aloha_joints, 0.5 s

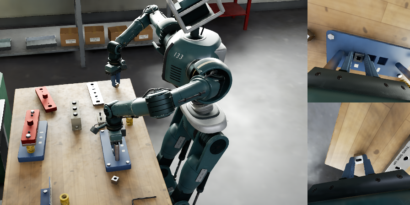R joints 101 97 -125 127 -106 72 -90, 279 -401 24, 0 0 -100, 84 55 -1, 24. L joints 104 32 -128 107 -86 58 -116, 420 147 38, 0 0 -100, -11 -99 0, 32. Torso joints 452. Base. Camera 703 1416 1154, -28 -78 -56, -95 32 2
[1.824, 0.563, -2.228, 1.876, -1.500, 1.017, -2.028, 0.29, 1.760, 1.687, -2.181, 2.212, -1.853, 1.257, -1.575, 0.22, 0.452, 0.000, 0.000, 0.000]

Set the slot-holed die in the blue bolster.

[1.908, 0.599, -2.177, 1.913, -1.421, 1.100, -2.055, 0.44, 1.761, 1.688, -2.179, 2.213, -1.851, 1.260, -1.575, 0.00, 0.452, 0.000, 0.000, 0.000]
